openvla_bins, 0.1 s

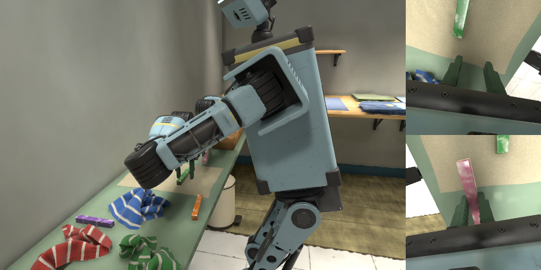R 17 84 1264, 3 95 31, -97 -5 23, 18. L -65 149 1073, 3 95 32, 97 4 -23, 40. Base. Camera 548, -3 -95 -32

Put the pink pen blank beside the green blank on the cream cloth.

121 132 118 128 128 128 0 131 132 117 129 127 128 94 128 128 128
